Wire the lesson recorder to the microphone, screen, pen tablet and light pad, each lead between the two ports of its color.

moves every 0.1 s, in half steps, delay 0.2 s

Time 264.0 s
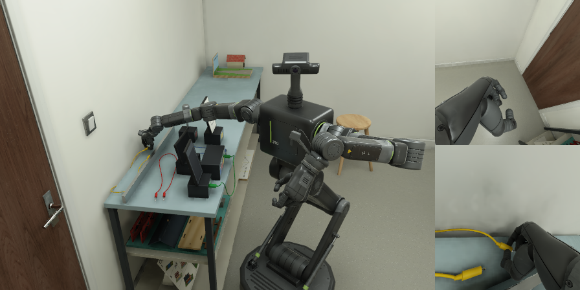C528 R386762738500600500431500572000t518537605i518557607m506545563r490542557l478542552e481697720 L536669484440570539525470592013t517473606i517433607m506456574r490459567l478461560e644651510

hold
R500472498
R503448496502500500500
R508440491507502503500
R517448485515504505500
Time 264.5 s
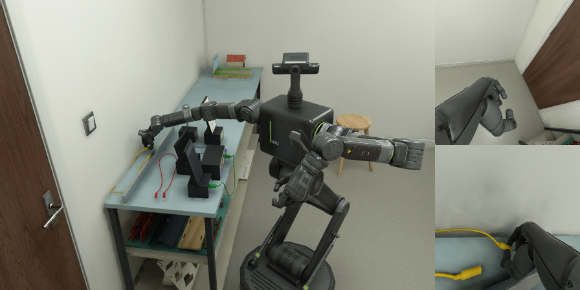C528 R386761738500600500431500572000t518537605i518557607m506545563r490543556l478542551e482696721 L536669484440570539525470592013t517473606i517433607m506456574r490459567l478461560e644651510

R520438481523504507500
R520418481529504510500
R517400485533506510500
R516390489535506509500
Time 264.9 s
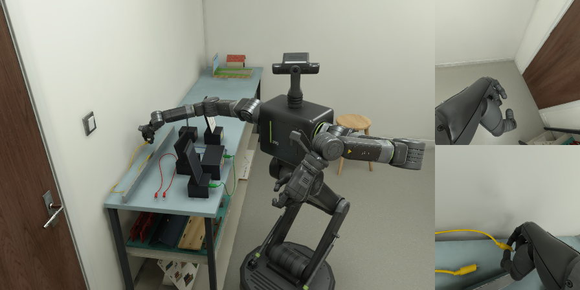C528 R389749736497600509433491573000t518537605i518557607m506545563r490543556l478542551e485693725 L536669484440570539525470592013t517473606i517433607m506456574r490459567l478461560e644651510

R512384492535504509500e497484504
R507380495535504509500e494478501
R504380499533504506500e490476498
R502382500531502506500e485476495
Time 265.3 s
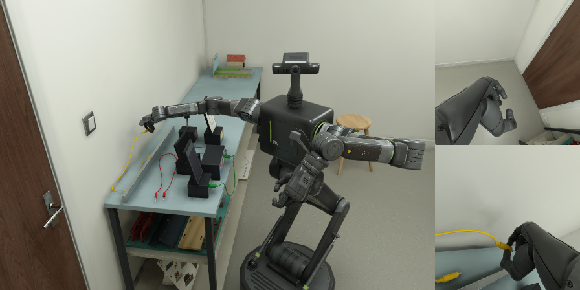C528 R392724735489593535437466570000t518537605i518557607m506545563r490543556l478542551e488691727 L536669484440570539525470592013t517473606i517433607m506456574r490459567l478461560e644651510

R502404500528502503500
R500426500522502502500
R500438502518502503500
R500440502516502503500
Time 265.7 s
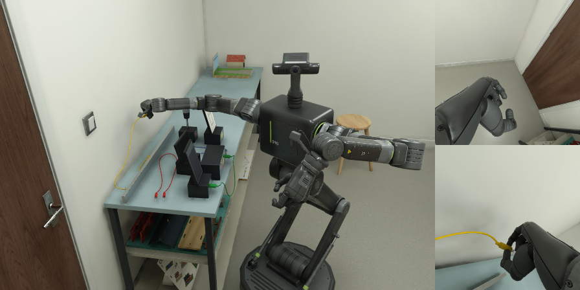C528 R392704736486584552440451563000t518537605i518557607m506545563r490543556l478542551e486687727 L536669484440570539525470592013t517473606i517433607m506456574r490459567l478461560e644651510

R502438500516500503500
R500438500516500501500
R500440502516502501500t503522487i506477483
R500440502516502501500
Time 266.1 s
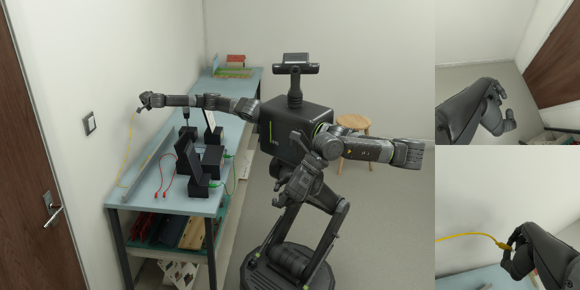C528 R392690737485576563441442557000t518537605i518557607m506545563r490543556l478542551e484685726 L536669484440570539525470592013t517473606i517433607m506456574r490459567l478461560e644651510

R500440500516500503500
R500438500516500503500
R500438500516502501500
R500438500516502501500
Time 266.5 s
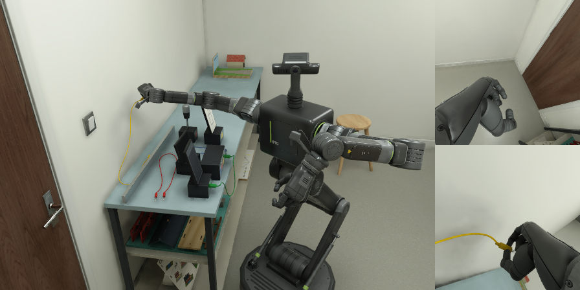C528 R392679738485570570442436551000t518536605i518557608m506545563r490543556l478542551e482683725 L536669484440570539525470592013t517473606i517433607m506456574r490459567l478461560e644651510

R500440500516500501500
R500438500516500501500
R500438500516502501500
R500438500516502501500
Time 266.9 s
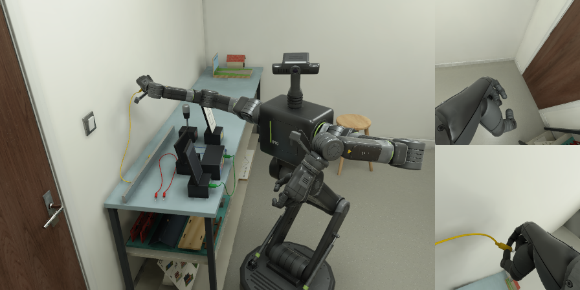C528 R392665739485561578443430543000t518536605i518557608m506545563r490543556l478542551e480679723 L536669484440570539525470592013t517473606i517433607m506456574r490459567l478461560e644651510

R500440498516500501500
R500438498516500501500
R500440498516502501500i506478481
R500438498516502501500
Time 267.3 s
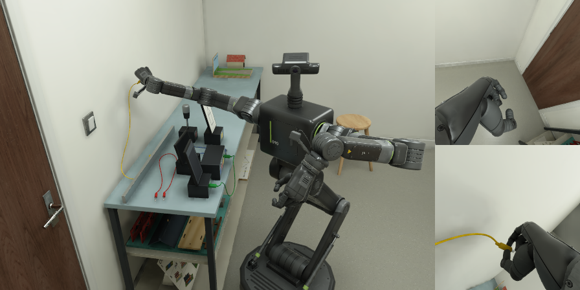C528 R391654739485553584444426537000t518536605i518557608m506545563r490543556l478542551e478677722 L536669484440570539525470592013t517473606i517433607m506456574r490459567l478461560e644651510

R501438496516502501500
R501440496516502501500
R501438496516500499500
R503440496516502499500
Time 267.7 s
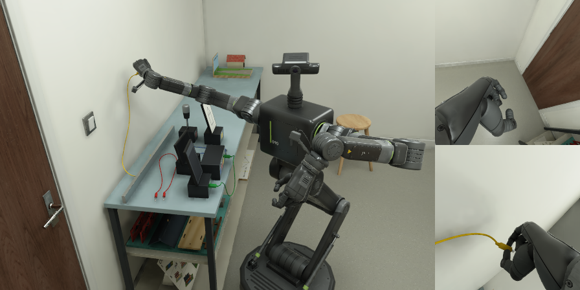C528 R391642740486543589445422529000t518536605i519557607m506545563r490543556l478542551e477673720 L536669484440570539525470592013t517473606i517433607m506456574r490459567l478461560e644651510

R503440494516502499500
R502440492516502501500
R502438492516502501500
R502440492516502499500
